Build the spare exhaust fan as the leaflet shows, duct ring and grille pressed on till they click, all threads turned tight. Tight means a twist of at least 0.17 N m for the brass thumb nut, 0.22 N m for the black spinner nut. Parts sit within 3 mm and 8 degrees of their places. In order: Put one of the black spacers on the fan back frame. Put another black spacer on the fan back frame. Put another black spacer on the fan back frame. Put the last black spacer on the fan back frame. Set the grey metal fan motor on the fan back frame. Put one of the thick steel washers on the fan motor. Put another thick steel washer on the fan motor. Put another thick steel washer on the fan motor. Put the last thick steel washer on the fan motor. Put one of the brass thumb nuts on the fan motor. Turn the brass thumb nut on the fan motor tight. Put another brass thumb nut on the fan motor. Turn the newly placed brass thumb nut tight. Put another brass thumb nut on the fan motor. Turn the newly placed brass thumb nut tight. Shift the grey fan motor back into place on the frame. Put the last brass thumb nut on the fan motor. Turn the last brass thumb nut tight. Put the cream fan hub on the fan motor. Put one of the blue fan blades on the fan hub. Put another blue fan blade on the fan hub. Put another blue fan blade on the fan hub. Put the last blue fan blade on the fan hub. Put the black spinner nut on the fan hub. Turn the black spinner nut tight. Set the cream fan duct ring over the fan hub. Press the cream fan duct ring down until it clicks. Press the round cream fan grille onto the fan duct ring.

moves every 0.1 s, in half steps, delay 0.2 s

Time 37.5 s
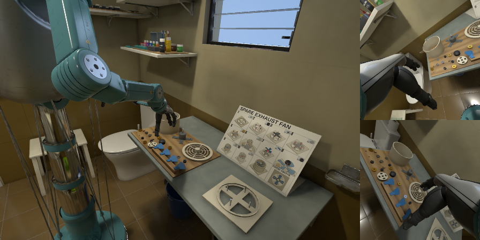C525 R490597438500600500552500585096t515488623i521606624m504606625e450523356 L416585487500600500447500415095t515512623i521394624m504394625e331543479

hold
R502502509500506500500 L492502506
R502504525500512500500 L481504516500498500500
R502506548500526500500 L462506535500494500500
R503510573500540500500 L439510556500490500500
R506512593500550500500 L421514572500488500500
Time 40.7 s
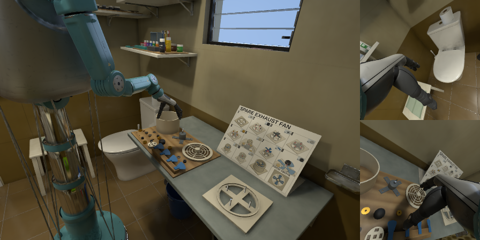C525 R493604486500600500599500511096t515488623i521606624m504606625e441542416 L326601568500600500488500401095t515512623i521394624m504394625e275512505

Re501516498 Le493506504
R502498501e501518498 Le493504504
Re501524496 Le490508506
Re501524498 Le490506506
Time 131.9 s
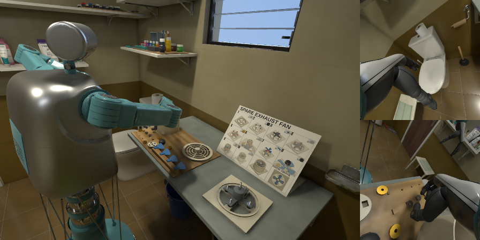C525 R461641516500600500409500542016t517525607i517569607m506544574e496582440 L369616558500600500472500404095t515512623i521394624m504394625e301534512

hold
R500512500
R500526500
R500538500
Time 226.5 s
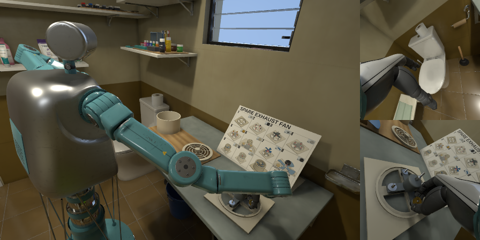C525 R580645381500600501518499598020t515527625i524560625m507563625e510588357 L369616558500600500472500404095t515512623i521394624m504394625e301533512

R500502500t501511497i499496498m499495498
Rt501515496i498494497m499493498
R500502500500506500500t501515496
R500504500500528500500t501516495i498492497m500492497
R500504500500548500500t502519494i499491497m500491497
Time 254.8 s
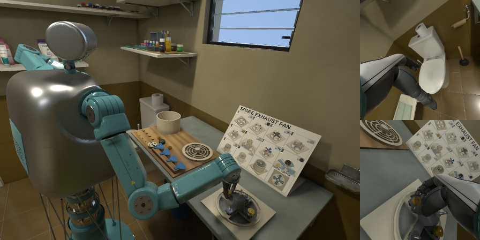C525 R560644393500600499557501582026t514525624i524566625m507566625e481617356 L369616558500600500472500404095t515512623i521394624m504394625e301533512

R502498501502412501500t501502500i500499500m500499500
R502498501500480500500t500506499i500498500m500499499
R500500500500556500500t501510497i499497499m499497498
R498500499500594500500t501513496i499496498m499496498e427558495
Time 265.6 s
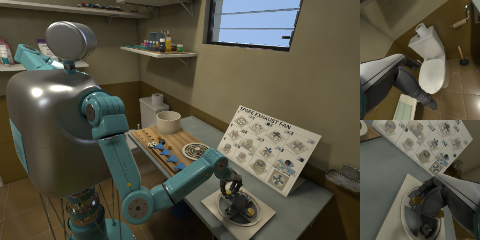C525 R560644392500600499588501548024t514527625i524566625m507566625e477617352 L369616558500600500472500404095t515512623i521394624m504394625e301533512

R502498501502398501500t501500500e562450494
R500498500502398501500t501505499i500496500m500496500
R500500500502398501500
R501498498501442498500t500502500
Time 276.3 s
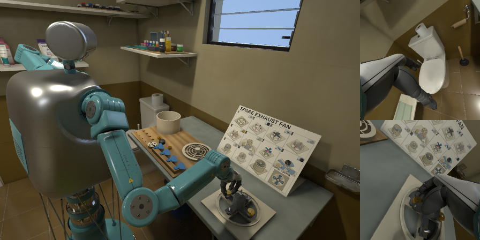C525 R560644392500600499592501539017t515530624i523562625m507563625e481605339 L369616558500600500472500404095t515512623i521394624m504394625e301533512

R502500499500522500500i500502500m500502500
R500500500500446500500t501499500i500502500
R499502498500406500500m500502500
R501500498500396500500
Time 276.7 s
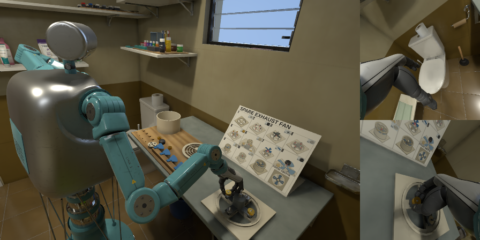C525 R560644393500600500600500505021t515528624i524564625m507564625e480613348 L369617558500600500472500404095t515512623i521394624m504394625e301533512

R502500501500396500500e527442462
R502498501502398499500
R500498500502398501500
R502498501502396501500t500503500i500498500m500498500e560464522
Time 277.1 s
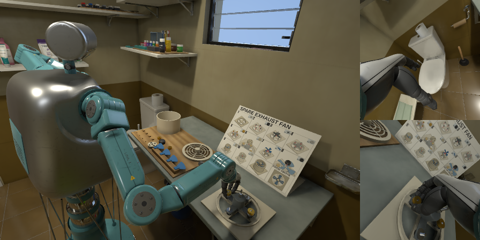C525 R560644392499600499571501570023t515528624i524565625m507566625e483601337 L369617558500600500472500404095t515512623i521394624m504394625e301533512

R502498501502396501500i500499500m500499500
R502498501502412501500t500507498i500498499m500497499
R502498499502480499500t501512497i499496499m499496499
R500498500500554500500t501513496i499495499m499495498
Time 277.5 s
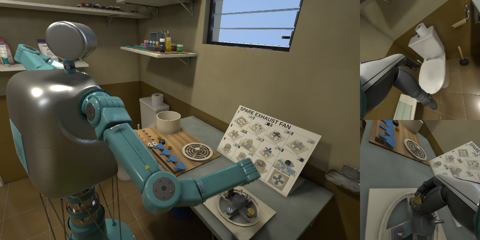C525 R560644392500600500506500600021t515529625i524564625m507565625e495594341 L369616558500600500472500404095t515512623i521394624m504394625e301533512

R498500499500594500500i499495499
R500500500500604500500t501512497i499494499e435526464
R502498501500604500500m500496498
R502498501501602498500i499494498
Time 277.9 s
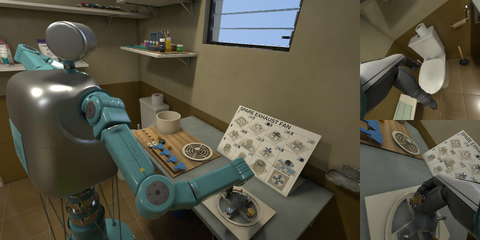C525 R559644392500600500541501591017t515532624i524563625m506563624e491594338 L369616558500600500472500404095t515512623i521394624m504394625e301533512

R502500501501602498500e468550518
R502500501501602498500t501509498i499496499m500497500
R502498499500604500500t500503499i500499500m500499500
R502498499500596500500t500499500i500501500m500501500
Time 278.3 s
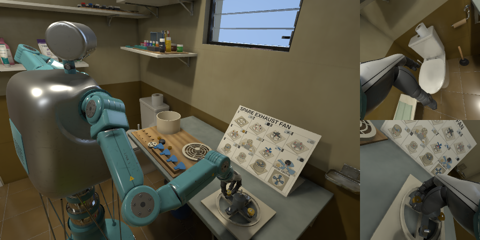C525 R559644392500600500592501539017t515531624i524563625m506563624e482602337 L369617558500600500472500404095t515512623i521394624m504394625e301533512

R502498499501562498500t500499500i500501500
R502498501498524499500t501499500i500502500m500503500
Ri500503500m500503500
Rt501500499i500502500
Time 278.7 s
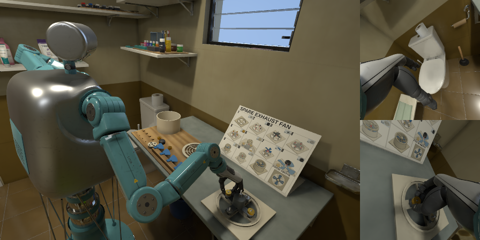C525 R560644393501600501599500486021t514528625i524564625m506564624e482612347 L369616558500600500472500404095t515512623i521394624m504394625e301533512

R501502498500500500500
Rm499502500
hold
Rt501501500
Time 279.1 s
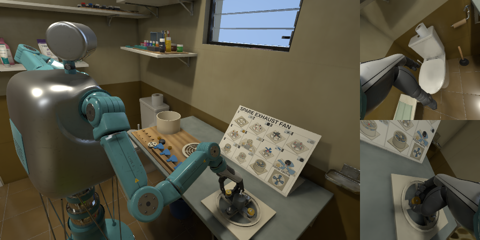C525 R560644392500600500599500485024t514527624i524566625m506566624e482612348 L369616558500600500472500404095t515512623i521394624m504394625e301533512

R501500498500494500500
R501502498500460500500
R501502498500422500500
R500500500500402500500m500499500
R500498500502398501500t500501500m501498500
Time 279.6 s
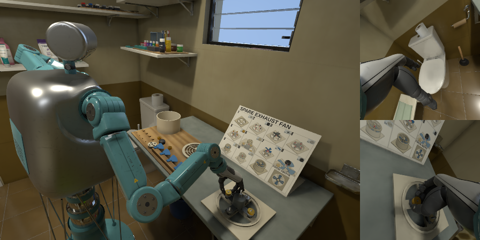C525 R560644392500600500600500496024t515527624i524566625m505567624e482610345 L369617558500600500472500404095t515512623i521394624m504394625e301533512

R500498500502396501500e526438465
R502498501502396501500
R502498501502398501500t499499500
R502500501502398501500t500501500i500498500m500500501
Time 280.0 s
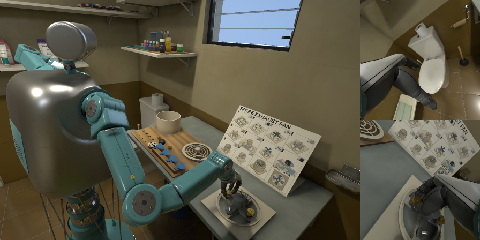C525 R560644392499600499577501563023t515528624i524566625m506566624e484598335 L369616558500600500471500404095t515512623i521394624m504394625e301533512

R502498501502398499500t500503500i500496500m500497501
R502496501502412499500t500500501i499500500m500502501
R500498500500480500500t500503500i499500500m500500499
R500500500498554499500t501508498i499497499m500498499e463512469
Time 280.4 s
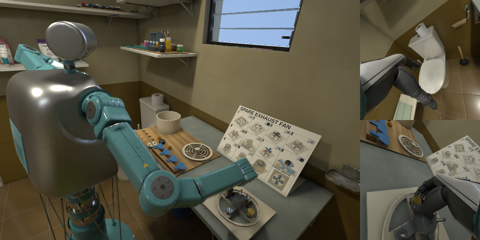C525 R560644392500600500514500599021t515528624i524565625m506565625e495590339 L369616558500600500472500404095t515512623i521394624m504394625e301533512

R496502499500594500500t501512496i500495498m500495498
R498498499502602501500
R499498502500600500500t503511497i499494499m500496499
R499498502501600498500e458532493
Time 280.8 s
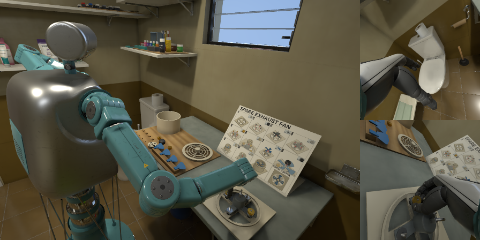C525 R560644392500600499533501594018t514531624i523564625m506563624e492591336 L369616558500600500472500404095t515512623i521394624m504394625e301533512

R499496502501600498500
R501498502501602498500t503508498i500495499m500497499
R501498502501604498500t501503499i500498499m500499499
R501496502501594496500t500499500i500501500m500501500
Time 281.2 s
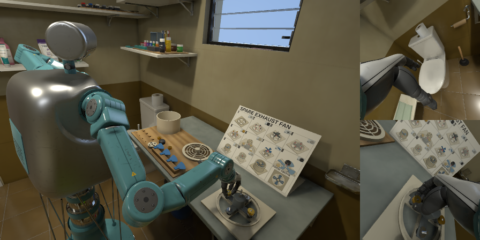C525 R559644392499600499587501549017t514532623i523564625m506563624e483597334 L369616558500600500472500404095t515512623i521394624m504394625e301533512

R504498501501530498500t500499500i500502500m500502500
R502498501500452500500t500499500i500502500m500502500
R500498500500410500500
R500498500501400498500
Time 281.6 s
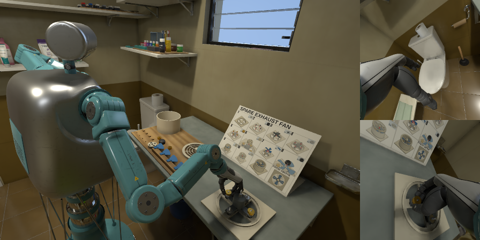C525 R560644392500600500600500498020t513529624i524565625m506563624e483606342 L369617558500600500472500404095t515512623i521394624m504394625e301533512

R502500501501400498500e520442470
R502498501501400498500
R502498501502402501500
R502500501502402501500t502500500m500501501
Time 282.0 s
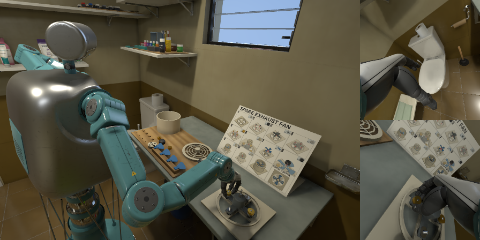C525 R559645392499600499579501561022t513529624i524566625m506565624e485594333 L369616558500600500472500404095t515512623i521394624m504394625e301533512

R502498501502402501500m500502501
R502498501500404500500t502504499i500498499m500499500
R502498501501450498500t501510498i499496499m500497499
R500498500500524500500t501513497i499495499m500495498
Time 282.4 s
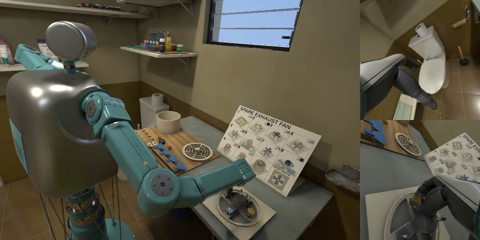C525 R560644392500600500520500598023t515528624i524566625m506566625e495588337 L369616558500600500472500404095t515512623i521394624m504394625e301533512

R496500499499576502500e450510456
R498500501500594500500i500495499
R499500504501598498500m500497499e439536471
R499500504501600498500e438568498
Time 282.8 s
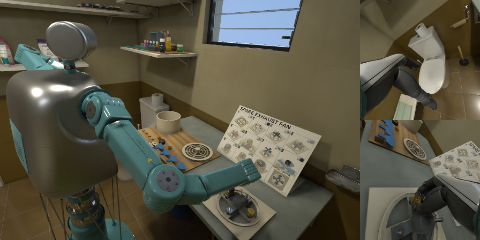C525 R560644392500600499522501597017t514532623i523564625m506563624e495587336 L369616558500600500471500404095t515512623i521394624m504394625e301533512

R499500502502604499500t504511497i499495499
R501500502501604498500e468566529
R501500502501604498500t502507498i499497499m500498499
R501498502501604498500t500501500i500499500m500499500
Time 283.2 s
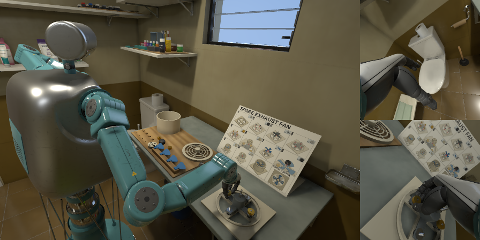C525 R560644392499600500581501559017t514532624i524564625m506563624e484597334 L369616558500600500472500404095t515512623i521394624m504394625e301533512

R503498503501574498500t499499500i500501500m500501500
R504500501501500498500t500499500i500502500m500502500
R502500501501432498500
R500500500501404498500i500501500m500501500
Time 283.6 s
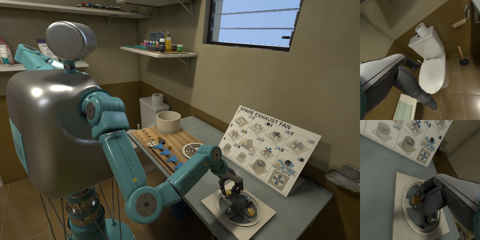C525 R560644392499600500600501497019t513529624i524564625m506563624e482608344 L369617558500600500472500404095t515512623i521394624m504394625e301533512

R500498500501398498500
R502498501500398500500i500499500m500499500e530438473
R502498501500398500500
R502498501502398501500
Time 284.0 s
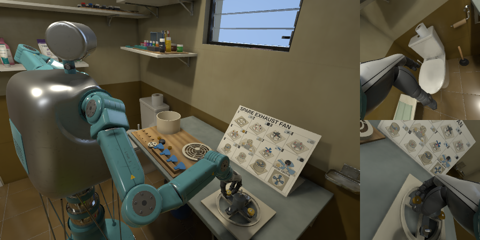C525 R559645392500600499585501553021t513529624i524565625m506565624e483598334 L369616558500600500472500404095t515512623i521394624m504394625e301533512

R502498501502398501500t501499501i500498501m500499502
R502498501502398501500t502503500i499500500m500501501
R500498500502428499500t502508498i499498499m500499499
R500498500501504498500t501513496i499496498m500496498
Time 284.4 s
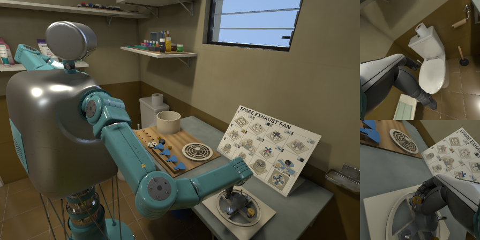C525 R560645392500600499527501596021t514529624i524565625m506564624e494589337 L369616558500600500472500404095t515512623i521394624m504394625e301533512

R498500501500570500500
R498498501500596500500t501512497i500495499e440514453
R499498502500598500500m500496499e442526468
R501498502501598498500e445546487
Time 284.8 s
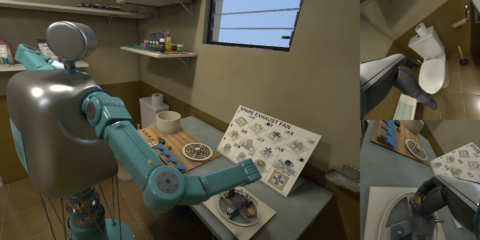C525 R560644392500600499521501598018t514531624i523564625m506564624e495588337 L369616558500600500471500404095t515512623i521394624m504394625e301533512

R502498501501598498500t503511497m500495498
R502498501501600498500e468556520
R502500501501602498500t502508498i499497499m500497499
R502498501501604498500t500502500i500499500m500499500
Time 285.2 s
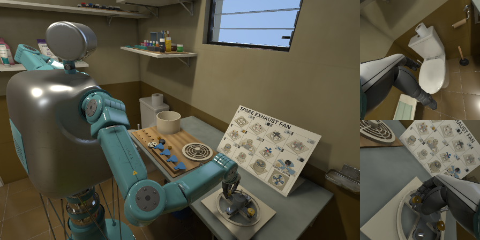C525 R560644392499600499579501562018t514531624i524563625m507564624e484596334 L369617558500600500472500404095t515512623i521394624m504394625e301533512

R502498501501594498500t499500500i500501500m500501500
R502498501499560498500t499499500i500501500m500502500
R502498501i500502500m500502500
hold
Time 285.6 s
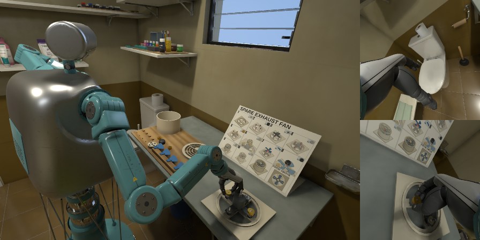C525 R560644392499600500600501495020t514529624i524564625m507564624e483607343 L369616558500600500472500404095t515512623i521394624m504394625e301533512

Rt501500499
Ri500499500
R500500500500474500500i500499500m500501500
R500500500500434500500t501501500
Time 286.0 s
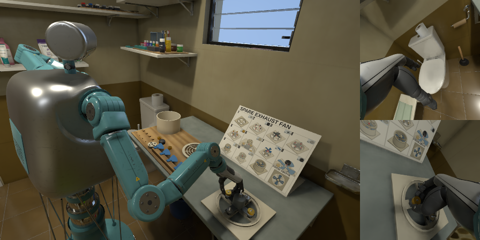C525 R560644392500600500599500485023t513528624i524565625m507565624e483609345 L369616558500600500472500404095t515512623i521394624m504394625e301533512

R500500500500408500500
R501500498502400501500m500499500
R500500500502400501500t500502500
R500500500502400501500t499500500e530446481
